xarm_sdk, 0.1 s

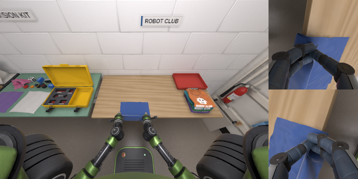R 419 -130 44, 53 -25 -81, -82 -39 -42, 0, tips 0 -7 145, 12 -2 146, -12 2 147. L 423 125 43, 53 1 -85, 84 12 53, 0, tips 0 4 144, 12 -5 146, -12 -8 146. Base. Head 0 52. Camera 106 0 856, 62 0 -79, 0 -100 0
right.set_servo_cartesian([418.8, -130.1, 44.0, -152.9, -24.1, -76.4])
right.set_gripper_position(0)
right.move_thumb(0.0, -6.9, 144.7)
right.move_index(11.5, -1.9, 145.6)
right.move_middle(-11.5, 2.5, 147.4)
left.set_servo_cartesian([423.0, 125.2, 42.9, 147.9, 3.2, 96.4])
left.set_gripper_position(0)
left.move_thumb(0.0, 3.5, 144.2)
left.move_index(11.5, -5.4, 146.0)
left.move_middle(-11.5, -7.5, 145.8)
base.move(0.0, 0.0, 0.0)
head.move(0.1, 52.0)

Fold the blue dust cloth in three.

right.set_servo_cartesian([434.4, -130.0, 38.3, -152.9, -24.1, -76.4])
right.move_thumb(0.0, 9.2, 136.5)
right.move_index(11.5, -12.6, 140.0)
right.move_middle(-11.5, -12.9, 139.9)
left.set_servo_cartesian([438.9, 125.8, 37.9, 147.9, 3.2, 96.4])
left.move_thumb(0.0, -11.5, 135.7)
left.move_index(11.5, 6.4, 140.5)
left.move_middle(-11.5, 4.8, 140.5)
base.move(-0.1, 0.0, 0.0)
head.move(0.1, 52.1)
